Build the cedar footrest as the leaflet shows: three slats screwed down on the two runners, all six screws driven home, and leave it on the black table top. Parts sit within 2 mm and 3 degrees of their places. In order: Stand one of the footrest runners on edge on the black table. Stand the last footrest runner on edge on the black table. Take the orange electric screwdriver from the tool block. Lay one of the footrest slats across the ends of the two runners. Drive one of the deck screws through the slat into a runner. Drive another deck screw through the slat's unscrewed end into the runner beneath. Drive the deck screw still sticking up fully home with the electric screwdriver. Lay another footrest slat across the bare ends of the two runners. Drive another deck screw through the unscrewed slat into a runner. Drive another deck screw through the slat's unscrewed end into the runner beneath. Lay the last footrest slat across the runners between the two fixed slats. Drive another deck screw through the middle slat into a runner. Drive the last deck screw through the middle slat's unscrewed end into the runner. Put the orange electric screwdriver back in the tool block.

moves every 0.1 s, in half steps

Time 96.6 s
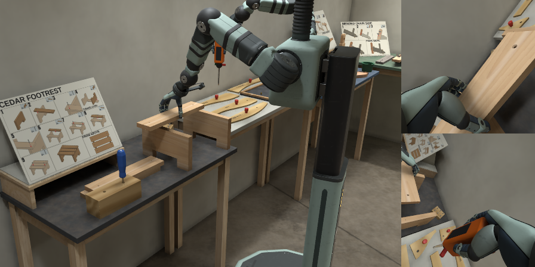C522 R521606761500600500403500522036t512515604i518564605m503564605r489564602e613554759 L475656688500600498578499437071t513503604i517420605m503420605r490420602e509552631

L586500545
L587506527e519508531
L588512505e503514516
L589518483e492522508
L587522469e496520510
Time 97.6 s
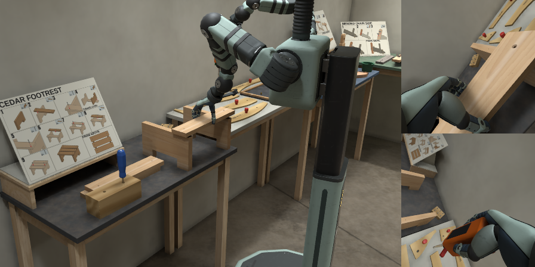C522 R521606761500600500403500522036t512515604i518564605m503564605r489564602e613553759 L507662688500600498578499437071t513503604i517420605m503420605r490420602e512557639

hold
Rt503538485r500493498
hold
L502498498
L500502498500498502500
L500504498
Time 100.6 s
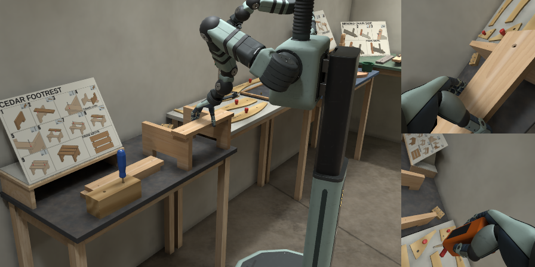C522 R521606761500600500403500522036t513515604i518564605m503564605r489564602e613554759 L506665688498600497578499438081t513510604i518414605m503414605r489414602e511560641

Lr500495500
hold
Lt499500500
hold
L500492498
L500482498
L502466496
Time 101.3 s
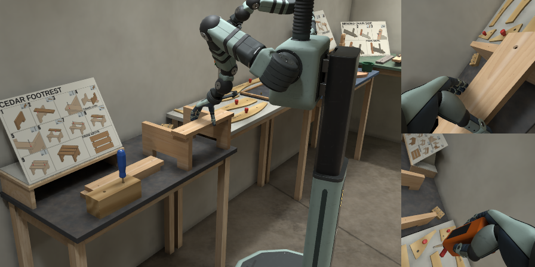C522 R521606761500600500403500522036t513515604i518564605m503564605r489564602e613554759 L506663688498600497578499438081t512511603i518411604m503411605r489410602e512559640

L502454496e501472482
L502454496
L502462496
L502478498
hold
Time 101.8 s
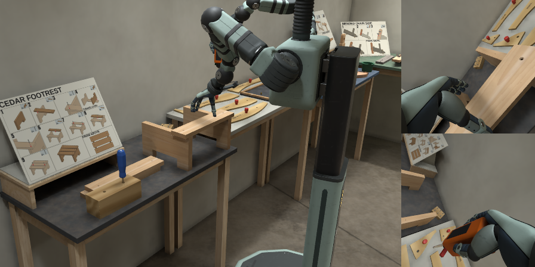C522 R521606760500600500403500522036t513515604i518564605m503564605r489564602e613554759 L506654688498600497578499438081t512511603i518411604m503411605r489410602e512551636

hold
hold
R480490491 L489498476
R455484484 L474496453502498500500
R425478475502498500500 L454496428
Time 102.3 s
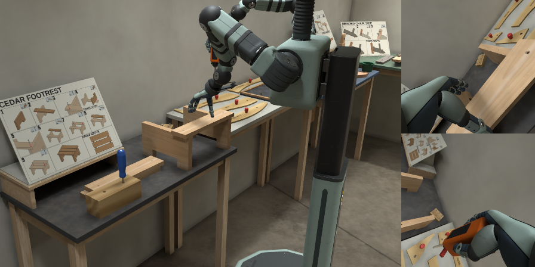C522 R515604759500600500402500522036t513515604i518564605m503564605r489564602e608550758 L503653682498600497579500438081t512511603i518411604m503411605r489410602e510550632

R405478469502496500500 L443498408502498500500
R401488467500496500500 L439498402500496500500
R411502471500496502500 L441496404500496498500e464500393
R423520479500496502500 L445494406e468506379
R433540482 L445496406500498500500e480510377
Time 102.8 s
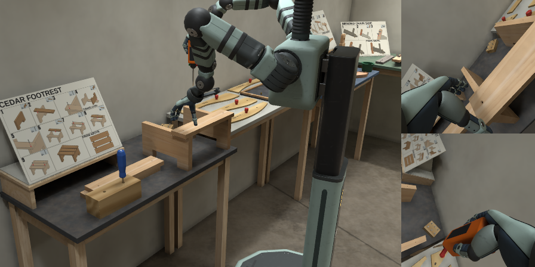C522 R489606752501600500402501518036t513515604i518564605m503564605r489564602e584544750 L486653657499600498580499440081t512511603i518411604m503411605r489410602e500549604

R441562482500498502500 L443496404502496500500
R445578484500496502500 L441496404502496500500
R449586484 L443496404500496500500
R450588486502498500500 L443496404500496500500
R450590488502496500500 L441496404
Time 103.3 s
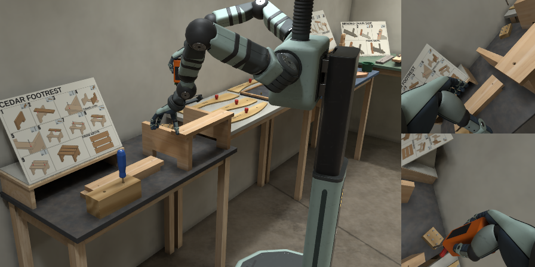C522 R473629748501600500401501515036t513515604i518564605m503564605r489564602e566554747 L469652631499600500582500443081t512511603i518411604m503411605r489410602e502553571

R450590488 L443496406500498500500e529528411
R452590488500498502500 L443496406500496500500
R454586488500498502500 L447496410500496500500
R464564493 L460496431500498500500
R478542495502498500500 L474496455
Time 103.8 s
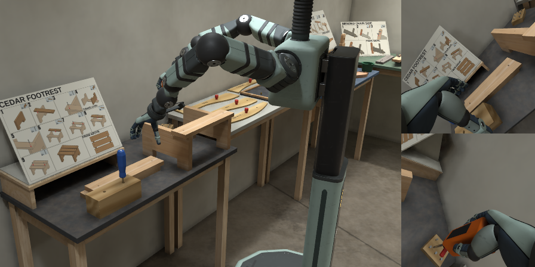C522 R461652744501600500401501513036t513515604i518564605m503564605r489564602e550570740 L455652609500600500584500445081t512511603i518411604m503411605r489410602e511559551

R494518500 L489496478
hold
hold
hold
hold
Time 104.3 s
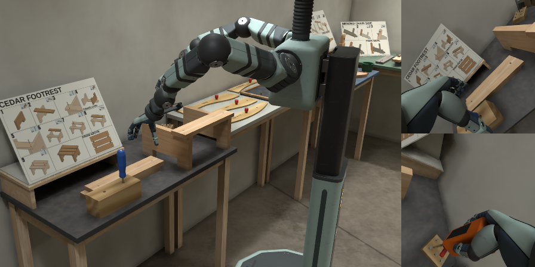C522 R460654744501600500401501512036t513515604i518564605m503564605r489564602e549573739 L454651607500600500584500445081t512511603i518411604m503411605r489410602e511559550

hold
R502496502
L504498502
hold
hold
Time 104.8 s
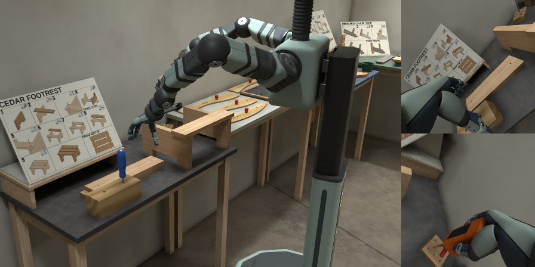C522 R460654745501600500401501512036t513515604i518564605m503564605r489564602e548573739 L454651607500600500584500445081t512511603i518411604m503411605r489410602e511559550

hold
R506500498
R506502496
R508504494
R508502494
hold
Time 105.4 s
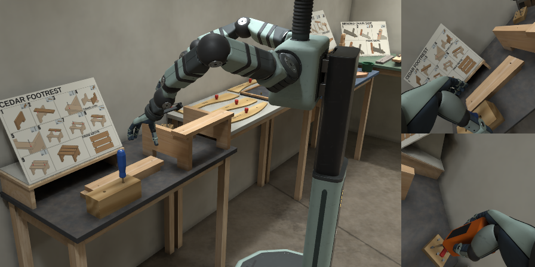C522 R461655743501600500401501512036t513515604i518564605m503564605r489564602e549573739 L454652607500600500584500445081t512511603i518411604m503411605r489410602e511559550

hold
hold
R502502500
R502506498
R502508498
R504508500
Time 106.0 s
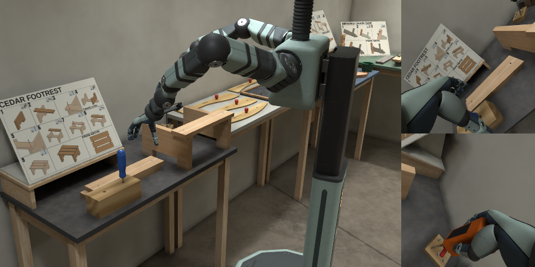C522 R461656743501600500401501512036t513515604i518564605m503564605r489564602e548574739 L454651607500600500584500445081t512511603i518411604m503411605r489410602e511559550

R504506500
R504508502
R504508502
hold
R506502502
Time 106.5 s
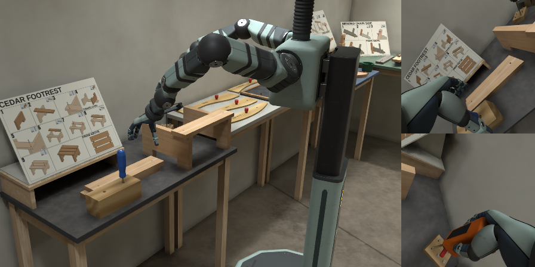C522 R460656743501600501401500512036t513515604i518563605m503564605r489564602e548574739 L454651607500600500584500445081t512511603i518411604m503411605r489410602e511559550

R506492502e502504504
R504476502
R504458500 L504496500
R506450498
R506454498
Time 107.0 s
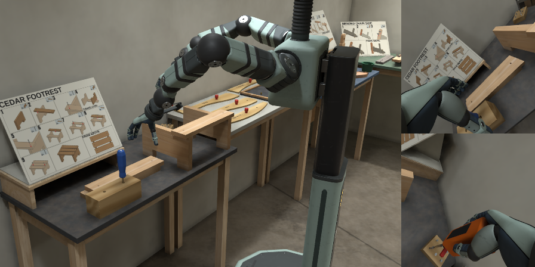C522 R461650743501600500401501512036t513515604i518564605m503564605r489564602e550570740 L454651607500600500584500445081t512511603i518411604m503411605r489410602e511559550

R504464500
R502478500
hold
hold
hold
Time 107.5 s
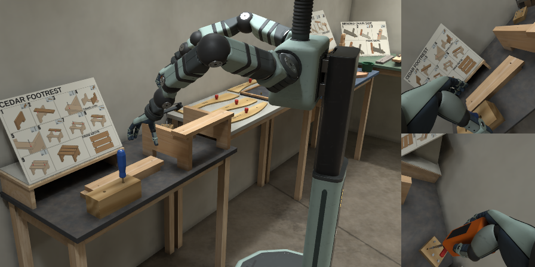C522 R461645743501600500401501512036t513515604i518564605m503564605r489564602e550568739 L454651607500600500584500445081t512511603i518411604m503411605r489410602e511559550

hold
hold
R508480488500498500500
R513464472500496500500
R518444453500492502500
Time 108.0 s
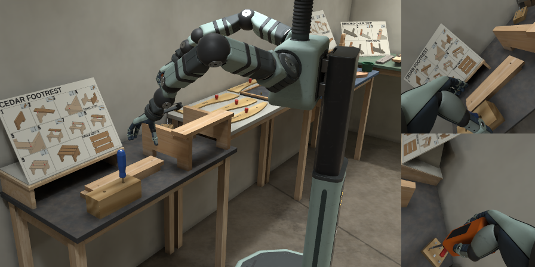C522 R462641739501600500401501510036t513515604i518564605m503564605r489564602e552565740 L454651607500600500584500445081t512511603i518411604m503411605r489410602e511559550

R522430437500490502500
R522422431500488500500
R522424433500488498500
R522424431500488500500
R522426433500490500500e513462484
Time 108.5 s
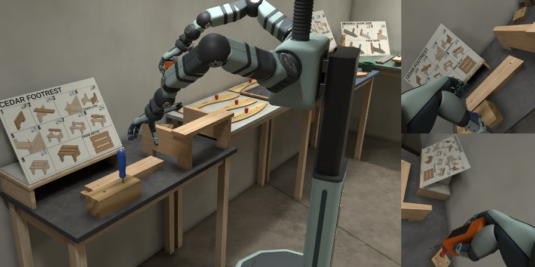C522 R467621720500600501400500499036t513515604i518564605m503564605r489564602e557550737 L454651607500600500584500445081t512511603i518411604m503411605r489410602e511559550

R522426435498490500500e511466482
R524430433498488500500
R526442429500488500500
R527452425500490500500
R525468423500488500500
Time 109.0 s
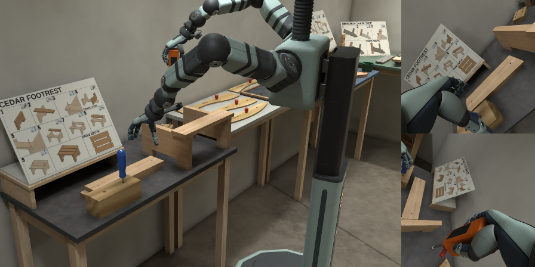C522 R473605700500600500401500489036t513515604i518564605m503564605r489564602e561540731 L454651607500600500584500445081t512511603i518411604m503411605r489410602e511559550

R525480421500488500500
R527494417500490500500
R529506413500490500500
R529516409500488500500
R529524409500488500500t501538485r502493498
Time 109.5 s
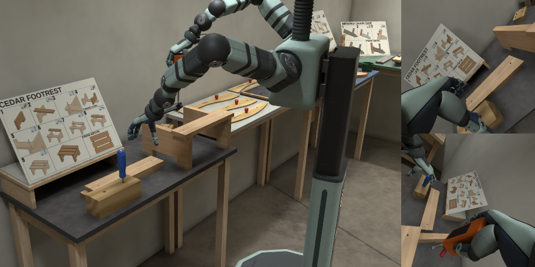C522 R480607676500600500402500478036t513515604i518564605m503564605r489564602e559537723 L454651607500600500584500445081t512511603i518411604m503411605r489410602e511559550

R529528409498488500500e471510465
R527526417498490502500e471512465
R520518437500492502500
R515510459
R511502480500498500500
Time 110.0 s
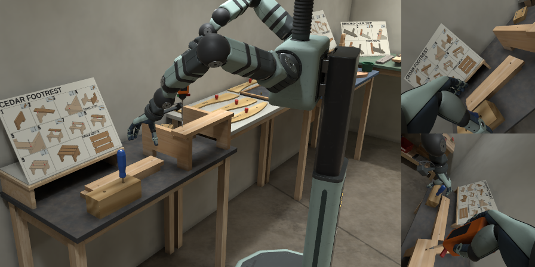C522 R485613658500600500404500471036t512515604i518564605m503564605r490564601e553538714 L454651607500600500584500445081t512511603i518411604m503411605r489410602e511559550

R506498496
hold
hold
hold
hold
R506500500t503538485i499479495
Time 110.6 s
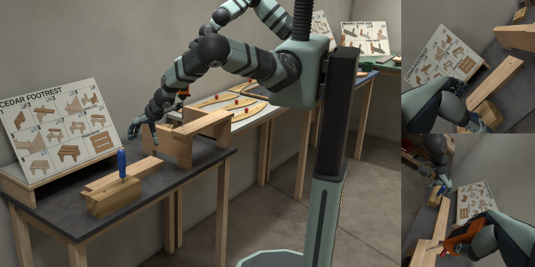C522 R485613658500600500404500471036t512515604i518564605m503564605r490564601e553538713 L454651607500600500584500445081t512511603i518411604m503411605r489410602e511559550

R506504502
R508508502
R508510502
R506514502
R504518500t503537486m500488497r500493499
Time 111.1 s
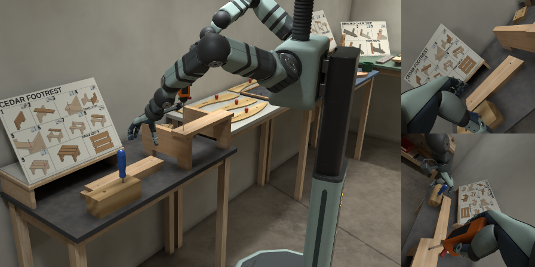C522 R486616658500600500404500471036t512515604i517564606m503564605r490564601e552539714 L454651607500600500584500445081t512511603i518411604m503411605r489410602e511559550

R504518500
R504516502
R504512502
R504508502t502536487i500480495
R506508502
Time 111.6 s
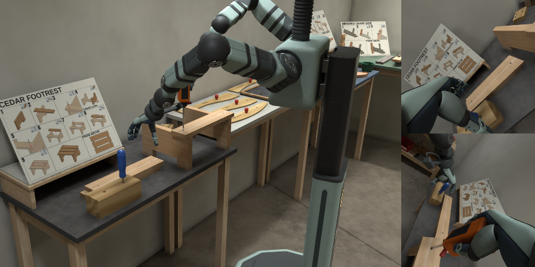C522 R486621658500600500404500471036t512515604i517564606m503564605r489564602e551541714 L454651607500600500584500445081t512511603i518411604m503411605r489410602e511559550

R506510502
R504512502
hold
R504514504
hold
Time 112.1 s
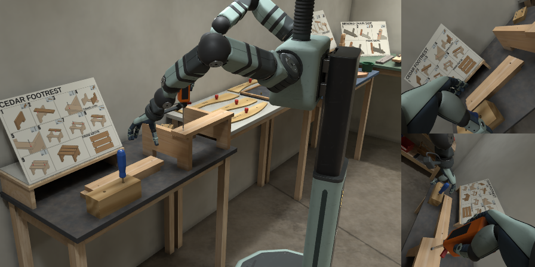C522 R486621658499600499404499471036t512515604i518563605m503564605r489564602e550541714 L454651607500600500584500445081t512511603i518411604m503411605r489410602e511559551

R504516504
R504516504t503535487m501489497
R504516506
R504518506
Rt504536486i499480495
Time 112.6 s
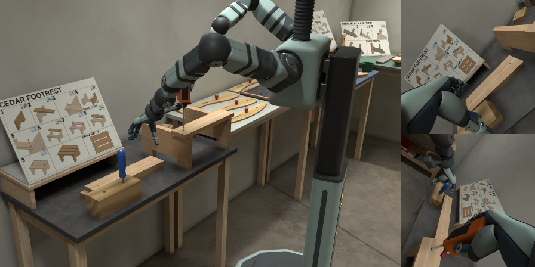C522 R486621658499600499404499470036t512515604i518563605m504564605r490564602e550541714 L454651607500600500584500445081t512511603i518411604m503411605r489410602e511559551

R504518504
R504518504t504537486m500488497
R506520506
Rt505538485i499479495
hold
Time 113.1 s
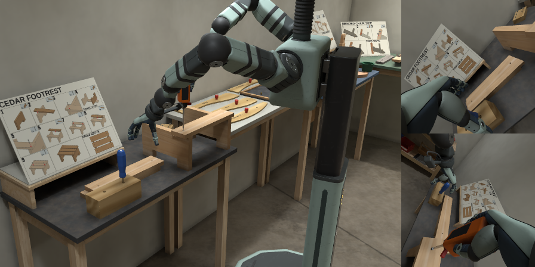C522 R486622658499600499405499470036t512515604i518563605m504564605r490564602e550541714 L454651607500600500584500445081t512511603i518411604m503411605r489410602e511559551

hold
R504518504
hold
Rt505537486i500480495
R504518506
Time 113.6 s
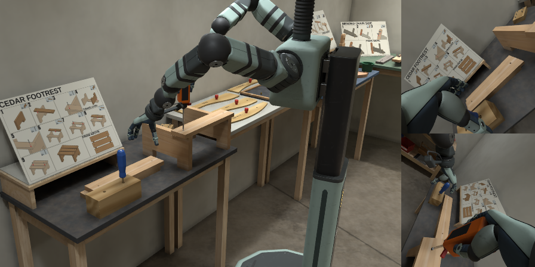C522 R486622658499600499405499470036t512515604i518563606m504564605r490564602e550542714 L454651607500600500584500445081t512511603i518411604m503411605r489410602e511559551

R504518508
R506520508
hold
R504522506t505536487i499481495m500489497
R504522506
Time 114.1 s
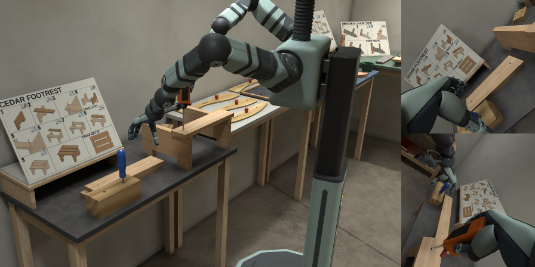C522 R486622658499600499405499470036t512515604i518563606m504564605r490564602e550542714 L454651607500600500584500445081t512511603i518411604m503411605r489410602e511559551

Rt504536487i499479494r500495500
R504522506
R504524506
hold
R506524506
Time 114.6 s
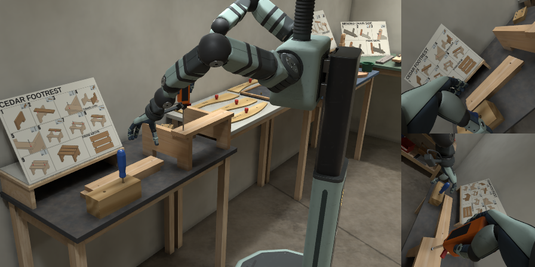C522 R486623658499600499405499470036t511515604i519563606m504564605r490565602e549542714 L454651607500600500584500445081t512511603i518411604m503411605r489410602e511559551

hold
R506524506
hold
R506524506
hold
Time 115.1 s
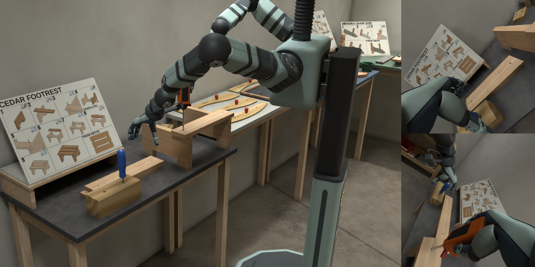C522 R486623658499600499405499470036t511515604i519563605m504564605r490565602e549542714 L454651607500600500584500445081t512511603i518411604m503411605r489410602e511559551

R504520506
R504512506
R504502504
R504488502
R502472502
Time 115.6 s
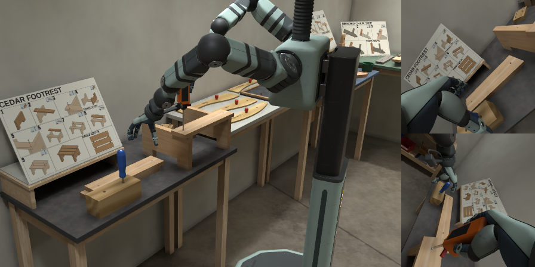C522 R485623658500600500405500470036t512515604i518563606m504564605r490564602e550542714 L454652607500600500584500445081t512511603i518411604m503411605r489410602e511559551

R502460500
R500458502
R500466504
R500482502
Rt502537486
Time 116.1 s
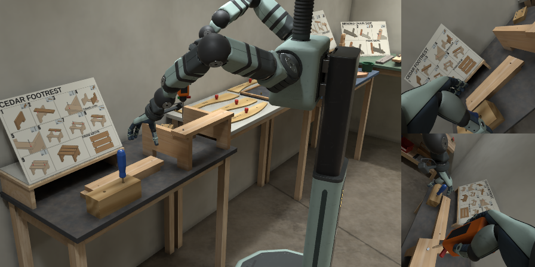C522 R485615659500600500404500471036t513515604i518563606m504564605r489564602e553538713 L454651607500600500584500445081t512511603i518411604m503411605r489410602e511559550

hold
hold
hold
hold
R506496502
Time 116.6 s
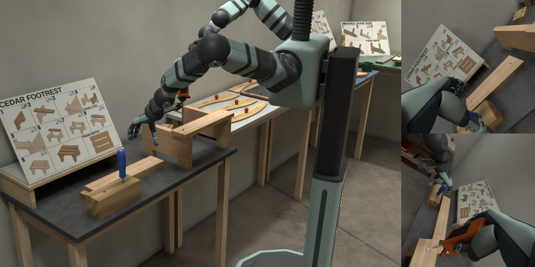C522 R484615659500600500404500471036t512515604i518563606m504564605r489564602e553538713 L454651607500600500584500445081t512511603i518411604m503411605r489410602e511559550

hold
hold
R495498522500502500500e495512516
R486498548500506500500t502536487e499514530
R477498577500508500500e507512538
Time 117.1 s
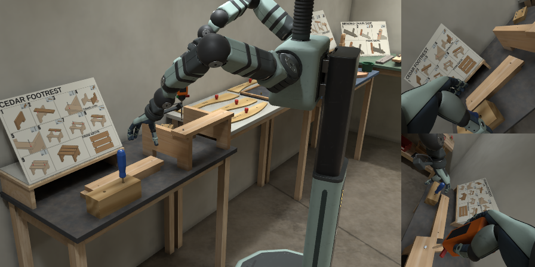C522 R483615663500600500404500473036t512515604i518563606m504564605r489564602e553539717 L454651607500600500584500445081t512511603i518411604m503411605r489410602e511559550

R471498595500510500500
R468498601500512500500
R466498601500512502500
R467504599500512502500
R469514595500512500500t501536487r501494499
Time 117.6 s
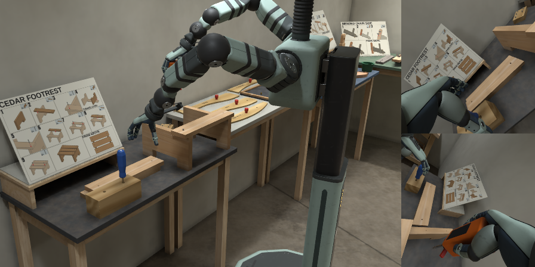C522 R473616691500600499401500483036t512515604i518563606m504564605r489564602e556543728 L454651607500600500584500445081t512511603i518411604m503411605r489410602e511559550

R471524591500512500500
R471534591500512502500
R473544587500512502500
R473552583500512500500
R475558579500512500500
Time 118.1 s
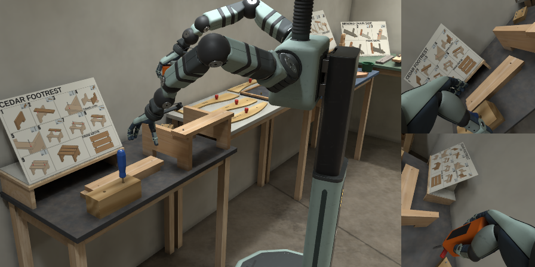C522 R464627715500600499400500495036t511515604i518563606m504564605r490564602e553553734 L454651607500600500584500445081t512511603i518411604m503411605r489410602e511559550

R475564577500512502500
R475568577500514502500
R475566575500512500500
R477566575500512500500
R477562573500512502500
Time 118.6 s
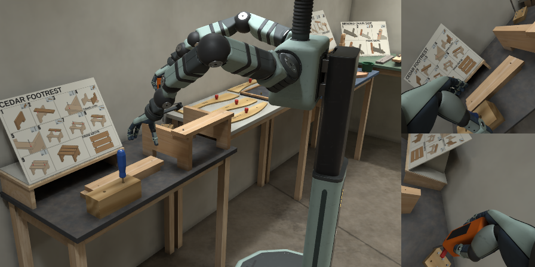C522 R456646736500600499400500506036t511515604i518563606m504564605r490564602e547569735 L454651607500600500584500445081t512511603i518411604m503411605r489410602e511559550

R484548555500510502500
R491530536
R497512518502502502500
hold
hold
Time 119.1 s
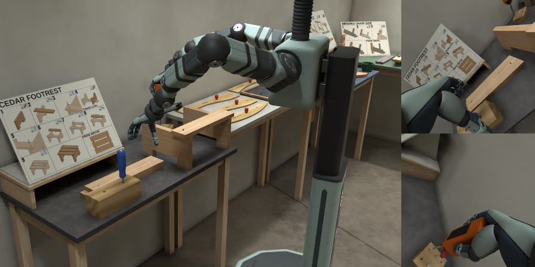C522 R453655745499600499401499511036t511515604i518563606m504564605r490564602e544578734 L454651607500600500584500445081t512511603i518411604m503411605r489410602e511559550

hold
hold
hold
R506498498
R508500496
hold
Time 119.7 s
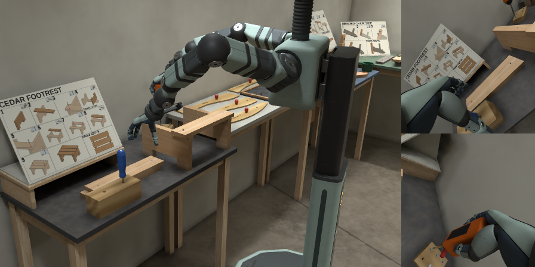C522 R453655744499600499401499511036t511515604i518563606m504564605r490564602e544578734 L454651607500600500584500445081t512511603i518411604m503411605r489410602e511559550

R506496498
R504498498
R504502500
R504506500
R504508500
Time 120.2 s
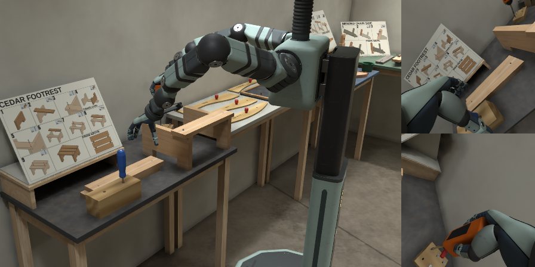C522 R453656744499600499401499511036t511515604i518563606m504564605r490564602e544579734 L454651607500600500584500445081t512511603i518411604m503411605r489410602e511559550

R506510500
hold
R504508500
R504506500
R506500500
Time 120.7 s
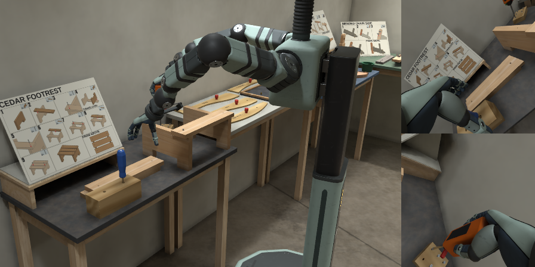C522 R453656744499600500401499511036t511515604i518563606m504564605r490564602e544579734 L454651607500600500584500445081t512511603i518411604m503411605r489410602e511559550

R506490502
R504474502
R504456500
R506452498500500500500
R506454500
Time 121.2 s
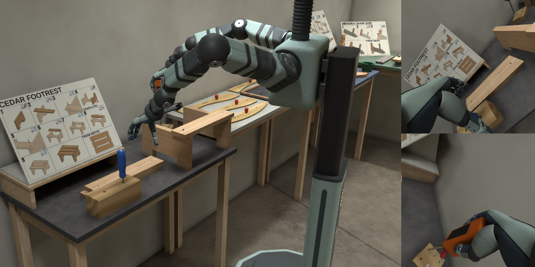C522 R454649744499600499401499511036t511515604i518563606m504564605r490564602e545574734 L454651607500600500584500445081t512511603i518411604m503411605r489410602e511559550

R504466500e500494498
R502478500
R504490502
R504494500
hold
hold
